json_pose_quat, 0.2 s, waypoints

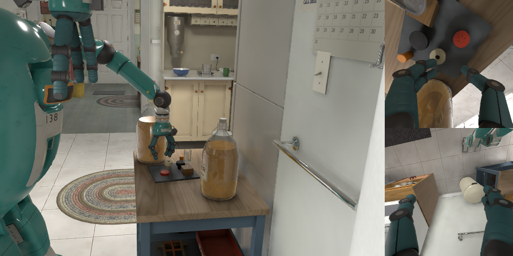R 297 -367 1154, 0 -1 -100, 0 100 -1, 126, tips 0 -75 146, 12 74 147, -12 74 147. L 412 474 718, 1 0 -100, -77 -64 -1, 46, tips 0 32 145, 12 -31 146, -12 -31 146. Base. Camera 440 -906 1238, 7 96 -28, 100 -6 3
{"right": {"position": [0.297, -0.367, 1.154], "rotation": [0.001, 0.000, 1.000, -0.004], "gripper": 0.126, "thumb": [0.000, -0.075, 0.146], "index": [0.012, 0.074, 0.147], "middle": [-0.012, 0.074, 0.147]}, "left": {"position": [0.412, 0.474, 0.718], "rotation": [0.003, -0.906, 0.423, -0.002], "gripper": 0.046, "thumb": [0.000, 0.032, 0.145], "index": [0.012, -0.031, 0.146], "middle": [-0.012, -0.031, 0.146]}, "base": [0.000, 0.000, 0.000]}

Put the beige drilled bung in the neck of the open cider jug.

{"left": {"position": [0.415, 0.476, 0.718], "rotation": [0.003, -0.919, 0.395, -0.002]}}
